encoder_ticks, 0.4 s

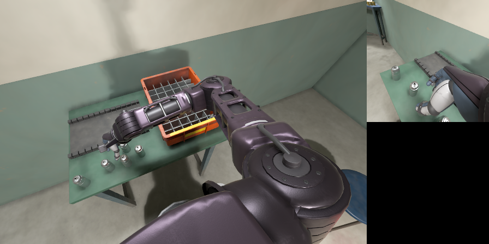R joints 65 31 -90 114 41 -58 84, 427 60 150, -22 35 -91, 95 28 -12, 28, tips 13 11 105, 13 68 105, 5 37 62, -8 34 56, -18 33 50. Torso joints 774. Base. Head -33 56. Camera 111 -41 663, 47 -31 -83, -55 -84 0
2783,2398,1024,3347,2510,1386,3007,28,13,11,105,13,68,105,5,37,62,-8,34,56,-18,33,50,774,0,0,2048,1671,2684

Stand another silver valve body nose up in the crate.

2774,2232,1019,3163,2531,1526,2929,29,13,11,105,13,68,105,5,37,62,-9,34,55,-17,33,49,773,0,0,2048,1673,2684
